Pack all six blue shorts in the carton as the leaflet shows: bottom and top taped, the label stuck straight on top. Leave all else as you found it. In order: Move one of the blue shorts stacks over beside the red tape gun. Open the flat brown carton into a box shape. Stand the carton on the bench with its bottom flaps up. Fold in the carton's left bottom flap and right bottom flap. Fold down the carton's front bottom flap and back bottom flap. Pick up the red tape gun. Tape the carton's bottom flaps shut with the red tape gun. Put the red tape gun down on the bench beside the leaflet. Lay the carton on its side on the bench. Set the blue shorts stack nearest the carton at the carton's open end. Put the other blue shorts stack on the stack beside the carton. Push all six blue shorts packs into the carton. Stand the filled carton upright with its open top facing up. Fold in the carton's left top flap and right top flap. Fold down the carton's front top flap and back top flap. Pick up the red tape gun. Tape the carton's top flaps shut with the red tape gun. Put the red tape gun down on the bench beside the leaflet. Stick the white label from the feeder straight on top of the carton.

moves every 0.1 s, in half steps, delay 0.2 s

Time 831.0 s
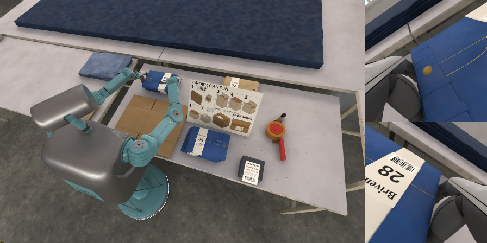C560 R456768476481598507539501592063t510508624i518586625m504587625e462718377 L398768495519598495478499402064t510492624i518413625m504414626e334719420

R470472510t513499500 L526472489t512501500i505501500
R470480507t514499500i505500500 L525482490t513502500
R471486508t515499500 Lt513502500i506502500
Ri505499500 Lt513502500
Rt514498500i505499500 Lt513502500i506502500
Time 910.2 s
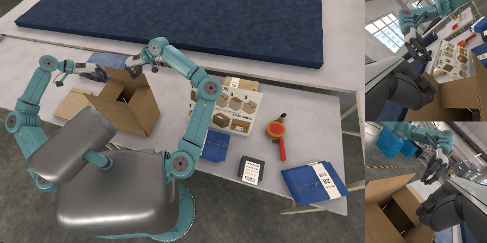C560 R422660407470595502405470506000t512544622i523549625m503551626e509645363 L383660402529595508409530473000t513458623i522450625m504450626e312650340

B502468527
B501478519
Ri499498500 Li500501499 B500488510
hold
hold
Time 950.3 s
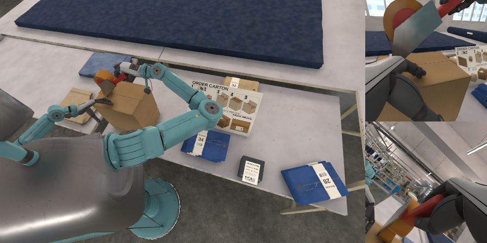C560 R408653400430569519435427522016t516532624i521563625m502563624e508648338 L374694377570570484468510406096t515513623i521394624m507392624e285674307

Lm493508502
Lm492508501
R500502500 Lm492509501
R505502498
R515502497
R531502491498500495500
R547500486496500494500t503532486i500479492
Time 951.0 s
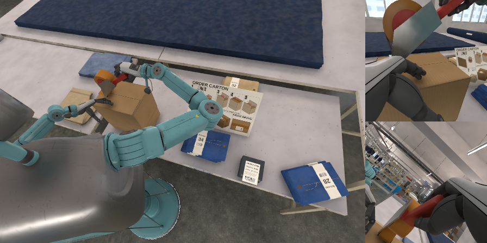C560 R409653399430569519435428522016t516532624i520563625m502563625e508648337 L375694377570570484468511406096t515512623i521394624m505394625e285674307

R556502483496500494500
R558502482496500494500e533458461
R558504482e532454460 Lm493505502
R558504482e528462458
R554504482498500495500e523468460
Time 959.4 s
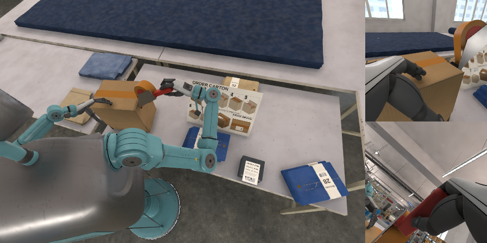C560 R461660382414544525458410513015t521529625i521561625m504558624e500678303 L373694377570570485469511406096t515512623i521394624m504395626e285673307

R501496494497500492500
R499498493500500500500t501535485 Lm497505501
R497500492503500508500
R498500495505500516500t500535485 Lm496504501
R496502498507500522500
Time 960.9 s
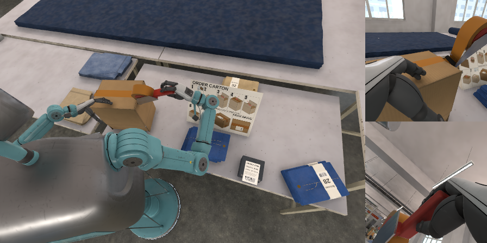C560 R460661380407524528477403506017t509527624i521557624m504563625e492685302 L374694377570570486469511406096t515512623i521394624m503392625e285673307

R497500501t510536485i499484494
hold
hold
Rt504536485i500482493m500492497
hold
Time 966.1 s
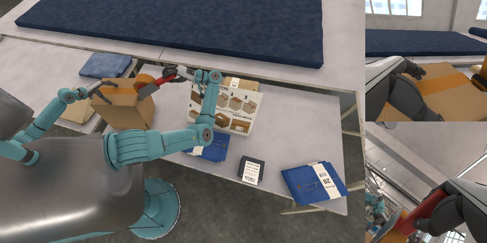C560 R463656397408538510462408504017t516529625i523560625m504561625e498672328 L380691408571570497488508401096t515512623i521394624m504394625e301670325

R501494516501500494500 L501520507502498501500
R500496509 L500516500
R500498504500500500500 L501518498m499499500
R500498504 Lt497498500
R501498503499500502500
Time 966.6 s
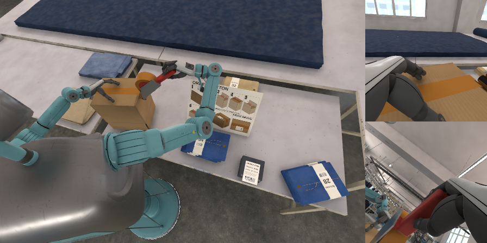C560 R463656401411545509455411503017t516529625i523560625m504561625e498667334 L380694412571570499490509401096t518514622i521394624m506395625e305670327

Lt495497501m497498500
hold
Lt494497500
Lt494497500
Lt493497500m497498500
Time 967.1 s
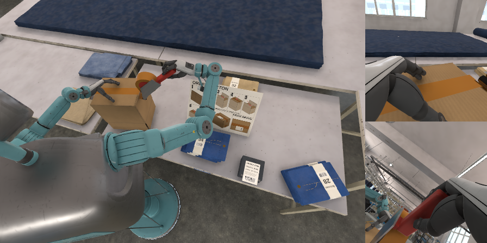C560 R463655402411545508455411504017t516529625i523560625m504561625e498667334 L380694412571570499490509401096t518513623i521394624m505394625e305670327

R501500503
Lt492497500
Lt492497500m497499501
Lt492496500
hold
Lt492495500m497500500
Lt492495500
Lt492495500
R501500503 Lt491495500m497502500
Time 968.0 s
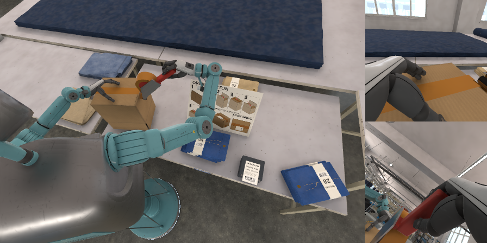C560 R463656402411545508455411504017t516529625i523560625m504561625e498667334 L381693412571570499490508401096t516511623i521394624m504391625e305670327

R501502507i497482492
R500508513500500504500 L500520500m498503500
R500514518501500507500 L498522499m498504501
R496518521503502508500
R493518519503502508500t505536484i500483493 Lm498504501
R490514515501500512500 Lm498505501
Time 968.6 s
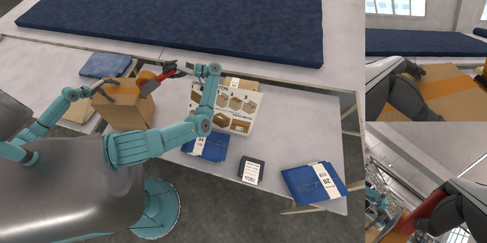C560 R463657404411544508456410504017t516529625i520560625m504561625e497667337 L381693412571570498490508401096t516511623i521394624m504392625e305670327

R488510510501500516500 Lt490495500
R491508504503500520500 L499522497
R495508502503500521500 Lt491494500m498506501
R494504504502500523500t504538484i500485494m501494497
R491502504503500521500 Lt492495500
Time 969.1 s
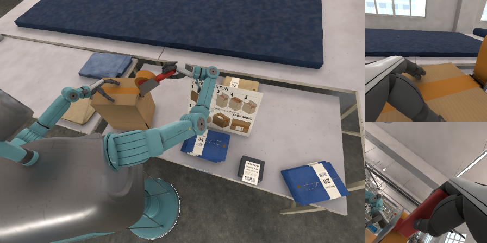C560 R461661407407535510465406502017t515528625i519559624m504560624e492669339 L381693412571570499490508401096t516511622i521394624m504392625e305670327

R490500502503498517500 Lm498506501
R493498501502498514500
R493498501t508540484i501487495 Lt492497500m499506501
Lt493497500
hold
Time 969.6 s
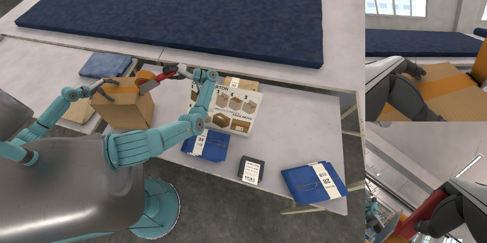C560 R461661407405529511471404502018t512526625i519558624m504560624e490670340 L380693412571570499491508401096t516510623i521394624m503393625e305670327

hold
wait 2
R491502500
R491506500t509540484 Lt493497500
R491512500
R491516500 Lt494497500
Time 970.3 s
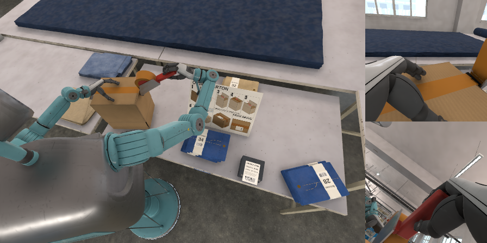C560 R461662407405529511471404502018t513526625i521558624m505560624e490670340 L380693412571570499491508401096t517510622i521394624m504394625e305670327

R491522500
R490524502
R490522502
R491518500
R491514500t510540483 Lm499505502
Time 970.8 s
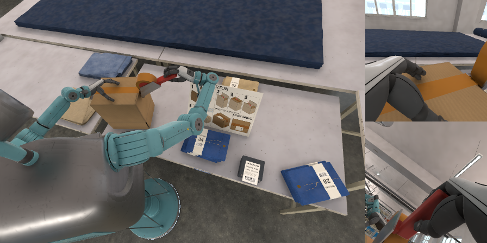C560 R461667407405528511472404502018t513526625i521558624m505560624e489670341 L380693412571570499490508401096t517510622i521394624m504394625e305670327

R491510500
hold
Lt494497500m499505501
hold
hold
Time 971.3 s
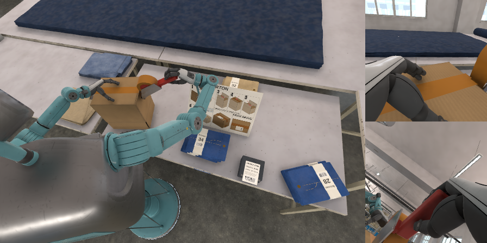C560 R461670407405528511472404502018t514526625i521558624m505560624e488670342 L380693412571570499491508401096t517510622i521394624m505394625e305670327

hold
L504522496m498504500
hold
R490498502
R490496506501496507500 Lt494497500
R492492512500494500500 Lm498503501
R493486519497492492500
R495478520497492485500
R496468516497494479500
R499460511498496472500t507539483i499484494e527470500
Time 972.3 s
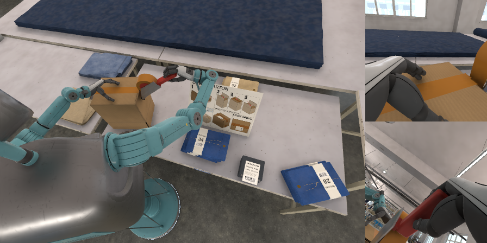C560 R461668410407537507463407502017t517528625i521560624m505561624e489666345 L380693412571570499490509401096t518510622i521394624m505394625e305670327

R498452504498498468500e534472495
R497450501497500467500 Lm497503501
R495450502497500467500t504537483i499482493m500494498
R495450502498500468500 L504518497
R494444504498500468500 L504512497m497502501
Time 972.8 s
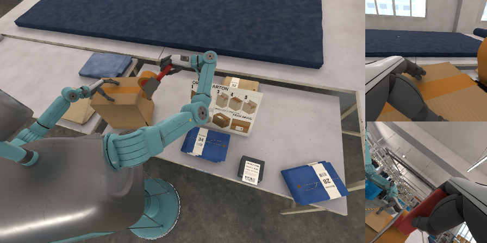C560 R460657411425566503434425503016t520530625i521561625m505560624e496657346 L380693412571570499490509401096t518510622i521394624m504394625e305670327

R492440503499502470500t502538483 L504496497
R487432503498500477500 L502474496
R486434502499500484500 L501456498
R487448500500500491500 L499454497t502503501m502499499
R492468498500500496500t501537483 L499468497t503504501
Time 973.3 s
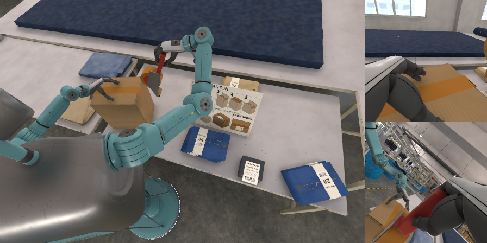C560 R458642412445583502417445504016t519530625i520561625m504560624e498645350 L381688412571571499491508401096t512508622i521394624m501396626e304668328

R498486499 L500484500t503504500m502498499
hold
Lt501501500
hold
hold
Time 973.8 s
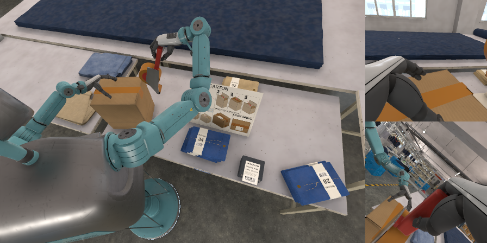C560 R457638411447585502415447504016t518530625i520561625m504561625e497643352 L380684412571571499491508401096t515512623i521394624m504394625e303667329

hold
L501500498
Rt501537483
R499498497
hold
hold
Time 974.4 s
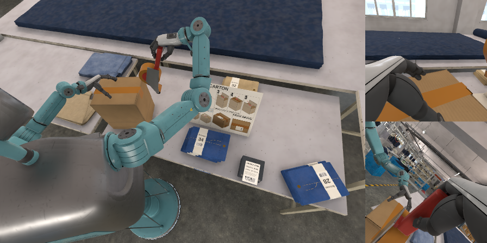C560 R457638411447585502415447504016t517530625i520561625m504561625e497643352 L381684412571571499490508401096t515512623i521394624m504394625e304667329

L500486500
L500472500
L500464500
L500468500
L500480500
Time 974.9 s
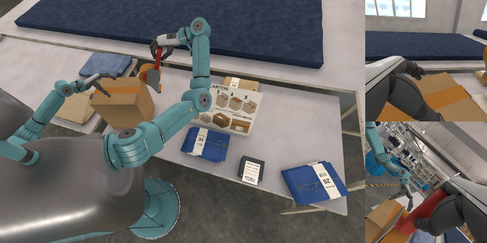C560 R457638411447585502415447504016t515530625i521561625m504562625e498643351 L381679412571571499490508401096t515512623i521394624m504394625e303665330

hold
hold
hold
B499498500
B497495501
B494490503
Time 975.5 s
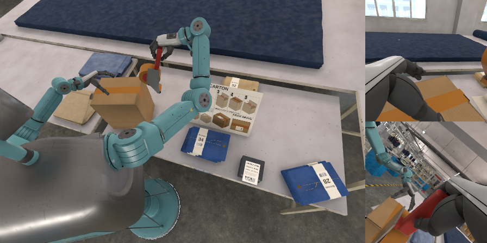C560 R457638411447585502415447504016t515530625i521561625m504562625e498643351 L381677412571571499490508401096t515512623i521394624m504394625e303664330

L502498496 B491484504
B487478505
B484473506
L503500499 B482469508
B480464509
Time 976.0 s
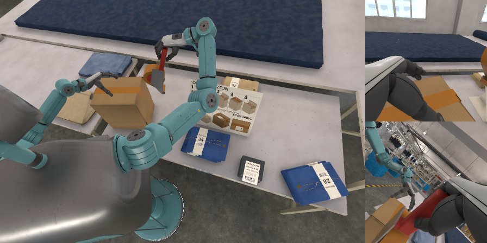C560 R464638409447585502415447503016t515530625i521561625m504562625e504643350 L388677408571571500492508401096t515512623i521394624m504394625e310664327

B477460510
B474456511
B472452511
B471449512
B470446513
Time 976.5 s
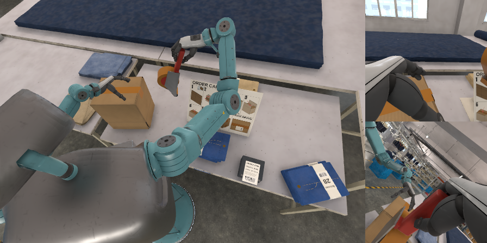C560 R483638404447585499415447500016t515530625i521561625m504562625e525643347 L407677400571571503496508400096t515512623i521394624m504394625e331664316

B468444514
B467442514
B466440514
B465439515
B465439515
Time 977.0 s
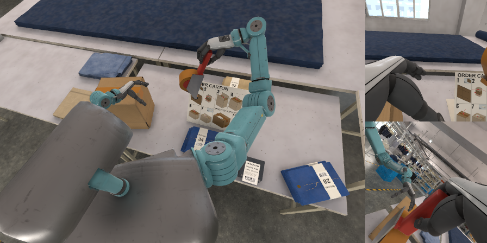C560 R511638398447585497415447495016t515530625i521561625m504563625e554643343 L435677390571571506501508400096t515512623i521394624m504394625e363664303

B465439515
B465439515
B466439515
B467441514
B468443514
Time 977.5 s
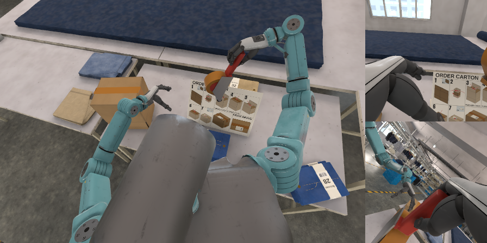C560 R545638392447585493416447490016t515530625i521561625m504563625e595643340 L470677380570571511507508401096t515512623i521394624m504394625e407664287

B469446513
B470449512
B472452512
B475455511
B477459510
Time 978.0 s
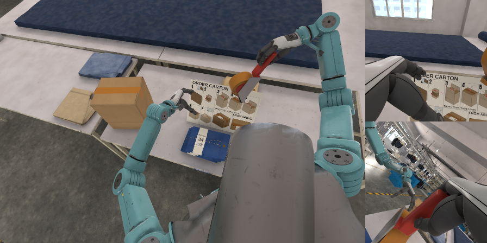C560 R570638389448585491417447486016t515530625i521561625m504563625e619643340 L495677374569571514512508401096t515512623i521394624m504394625e433664279

B479463509
B481468508
B484473507
B487478505
B490483504
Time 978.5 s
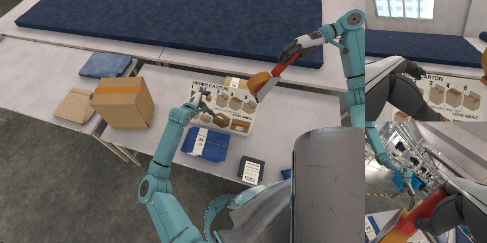C560 R590638388448585489417447483016t515530625i521561625m504563625e644643341 L516677369569571517516508402096t515512623i521394624m504394625e461664272

B493488503
B497494502
hold
hold
hold
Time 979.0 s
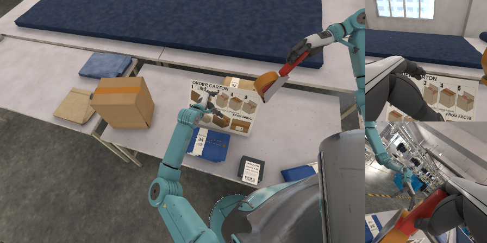C560 R595638388448585488417447482016t515530625i521561625m504563625e649643341 L521677369568571518517508402096t515512623i521394624m504394625e467664270

hold
hold
hold
hold
R509498487t505536483i500483493m500491496
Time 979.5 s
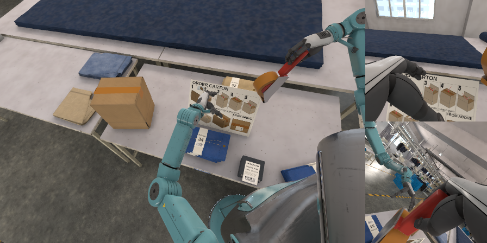C560 R594638388448585488417447482016t515530625i521561625m504563625e649644341 L521677369569571517517508402096t515512623i521394624m504394625e467664270

R522502475501502498500
R543522468499508493500
R560546465499512488500
R565570473500514487500
R566586484501514485500
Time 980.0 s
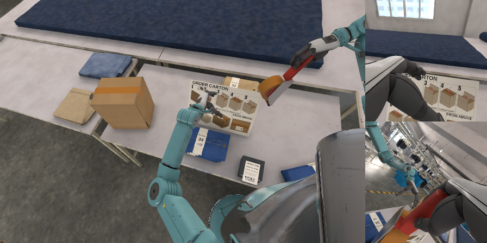C560 R601642383451587491415450485017t515530625i522561625m504563625e656646337 L521677369569571517517508402096t515512623i521394624m504394625e467664270

R561598499500516482500
R554602512501516480500
R547604522502516483500
R541604530502514483500e505514487
R534604540502514483500t506537483
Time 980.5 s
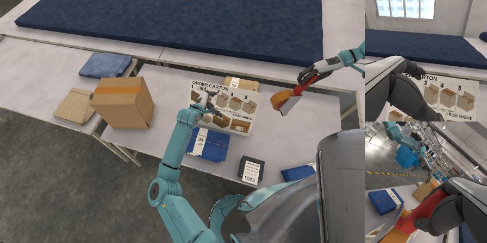C560 R617667383465594498406465497017t515530625i522561625m504563625e670650323 L521677369569571517517508402096t515512623i521394624m504394625e467664270

R527602549501514485500
R515594555500512487500
R505580556501510489500
R499554547502506492500
R494528533
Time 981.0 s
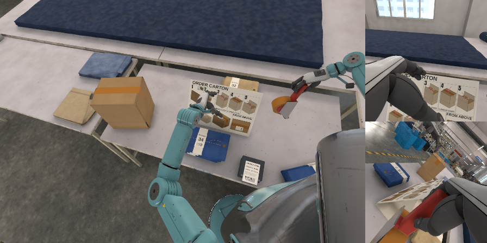C560 R625695395478598501403478509017t516530625i522561625m504563625e665656325 L521677369569571518517508402096t515512623i521394624m504394625e467664270

R494508517501502498500
hold
R500496500
hold
R501498498
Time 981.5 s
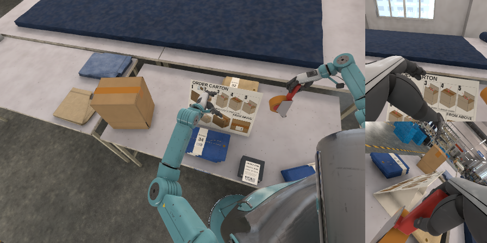C560 R624701401481598502402481511016t516531625i522562625m504563625e657657331 L521677369569571518517508402096t515512623i521394624m504394625e467664270

R501506494504502500500
R501514485509502500500
R499528470513504500500
R498538459518504500500
R496538455520504501500
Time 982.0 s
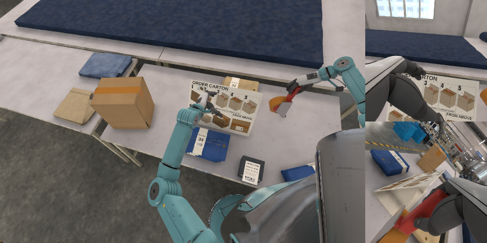C560 R624705398482598508403481512016t516531625i522562625m504563625e662660324 L521677369569571517517508402096t515512623i521394624m504394625e467664270

R496530455520502501500
R495524453518500500500
R495520448514498498500e532504442
R494518441510496498500e529500443
R493524434508494497500
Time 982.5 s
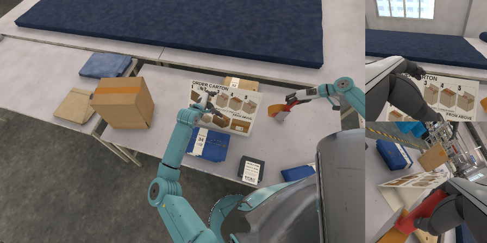C560 R623712387483596524403480510016t516531625i522562625m504563625e670664310 L521677369569571517517508402096t515512623i521394624m504394625e467664270

R492534431504492497500
R492540431499492497500
R491544433493492496500
R492550436487492498500
R493556438483490498500t511536483m500489496
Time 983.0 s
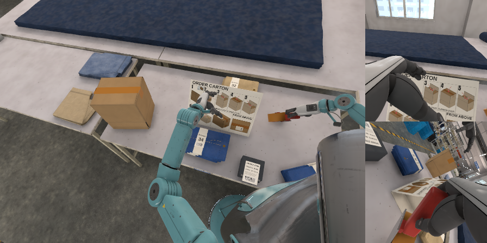C560 R621719371485595529401483504016t512531624i522561625m504564625e676665295 L521677369569571517517508402096t515512623i521394624m504394625e467664270

R493564443481490497500
R493566452483492498500
R492562453484494496500i497478492m501487495
R493562456485494495500t510532485i497477491m501486495
R495564462486494493500
